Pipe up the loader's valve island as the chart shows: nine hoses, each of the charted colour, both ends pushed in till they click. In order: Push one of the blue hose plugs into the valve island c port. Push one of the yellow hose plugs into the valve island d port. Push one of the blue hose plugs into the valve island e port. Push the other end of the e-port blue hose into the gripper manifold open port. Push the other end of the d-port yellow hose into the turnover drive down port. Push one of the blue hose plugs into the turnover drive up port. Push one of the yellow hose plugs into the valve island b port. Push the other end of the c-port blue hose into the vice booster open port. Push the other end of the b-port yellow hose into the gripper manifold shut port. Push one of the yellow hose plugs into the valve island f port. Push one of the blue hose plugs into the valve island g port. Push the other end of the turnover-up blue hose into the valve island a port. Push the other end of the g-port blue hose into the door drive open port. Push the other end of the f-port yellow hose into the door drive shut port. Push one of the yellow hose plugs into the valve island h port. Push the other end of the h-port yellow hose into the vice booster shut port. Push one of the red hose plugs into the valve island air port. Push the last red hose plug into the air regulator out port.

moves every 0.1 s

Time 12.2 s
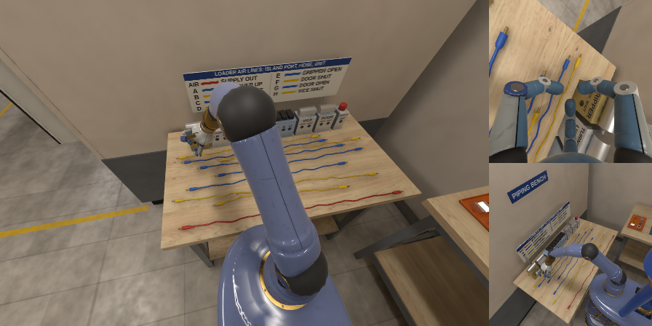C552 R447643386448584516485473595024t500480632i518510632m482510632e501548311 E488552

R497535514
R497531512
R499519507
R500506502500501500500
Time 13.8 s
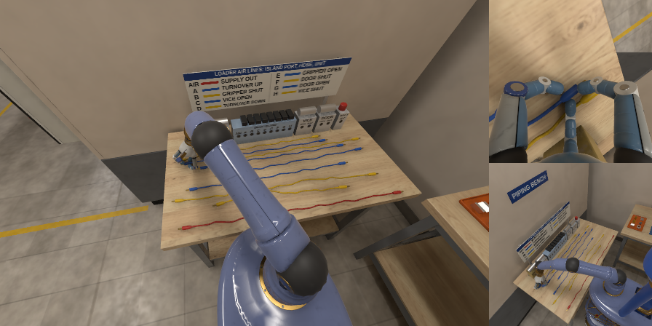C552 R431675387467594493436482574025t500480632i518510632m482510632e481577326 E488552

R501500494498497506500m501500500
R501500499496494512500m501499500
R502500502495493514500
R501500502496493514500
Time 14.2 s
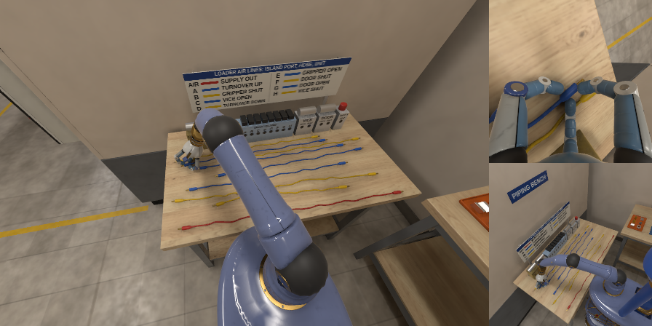C552 R431674385453587486433475570023t500480632i518510632m484509632e487577330 E488552

R499501502497496509500
R499501503m499501501
Rm498502502
hold
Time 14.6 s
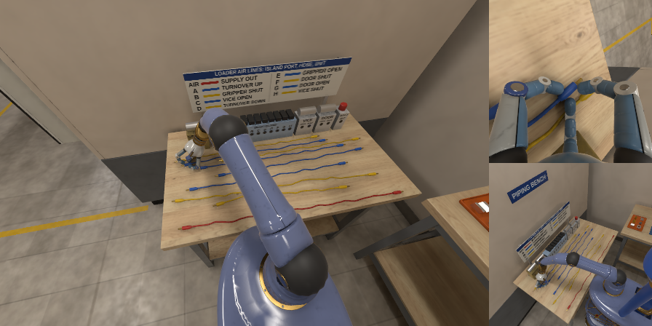C552 R431674386449584483433473569023t500480632i518510632m485508631e490578333 E488552

hold
Rm497502502
Rm496503502
R503495502500499500500
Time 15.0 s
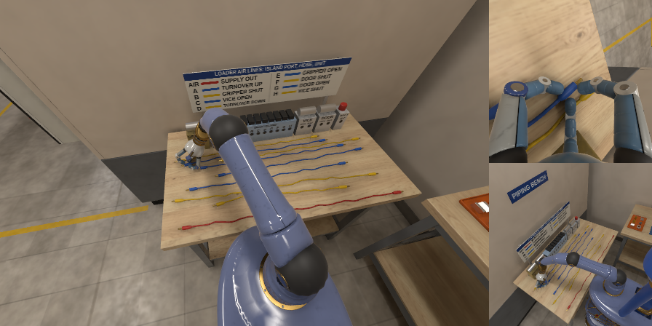C552 R431674386449584483432473568023t500480632i518510632m484510632e490578333 E488552

R511483505m496503503
R513480506
R507488503m500499499
Rm501498498
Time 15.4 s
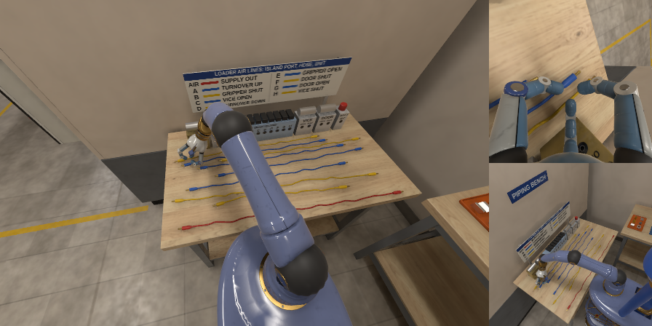C552 R435668388449584483432473568025t500480632i518510632m481511634e493575332 E488552

R500500500500499500500
hold
Rm501500500
R494501498502500493500
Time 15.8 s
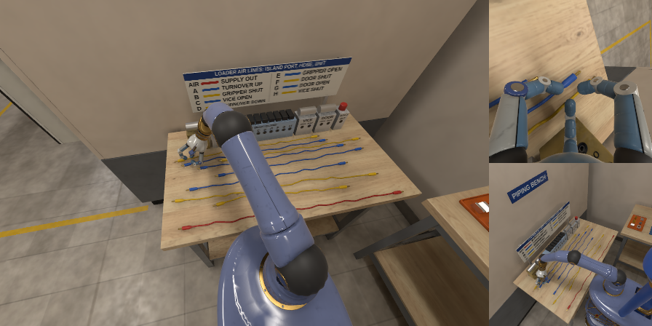C552 R435668388450585483431473567025t500480632i518510632m482510633e492575333 E488552

R483502493506501480500
R477509491508502474500
R480521493508502478500e454524475
R490522494505501486500e466522481
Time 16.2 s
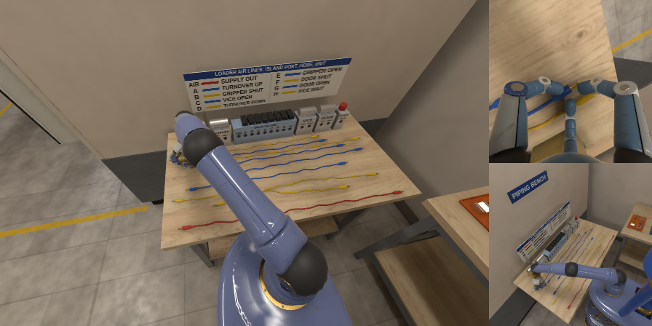C552 R428675385478597492427489567024t500480632i518510632m483510633e476581323 E488552

R498512490
R502503487
R504501487
R506500491498498505500m500499500
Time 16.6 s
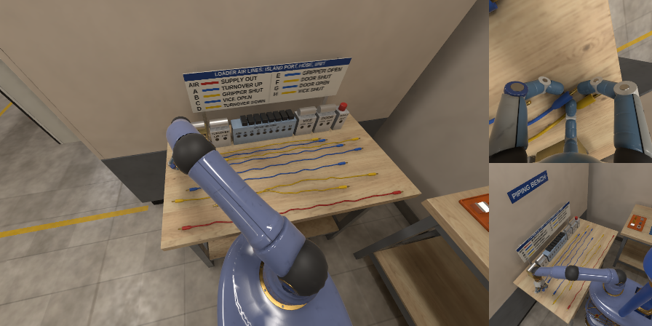C552 R429676380480598494426489567025t500480632i518510632m482511633e472580318 E488552

R509499498494494514500
R511498504491492521500m500498500
R512497506489491524500
R509497506491493519500m498498501
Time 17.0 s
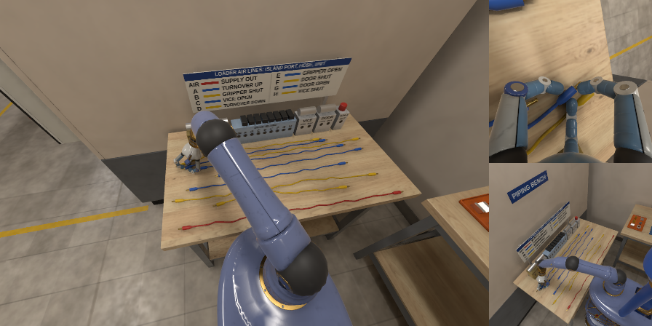C552 R432675381458588480424477560023t500480632i518510632m485511632e484578328 E488552

R505499504496497510500m497498501
Rm496498501
R500500501
Rm496499501
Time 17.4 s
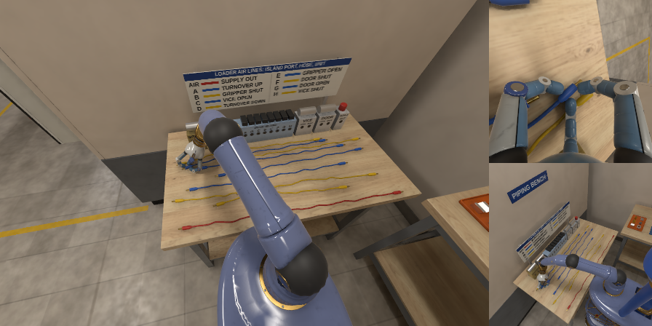C552 R433674381451584476424472559023t500480632i518510632m485509632e487579332 E488552

hold
Rm495499502
R505494503
R512482508499499500500m494500502
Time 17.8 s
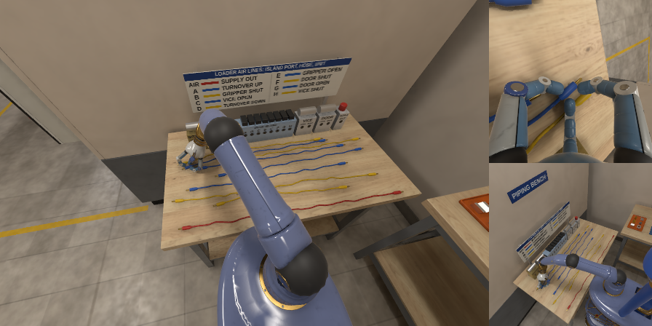C552 R434672382451584476424473559025t500480632i518510632m481508633e488578331 E488552

R512480509m497500501
R506490505m501501499
Rm503501499
hold
hold
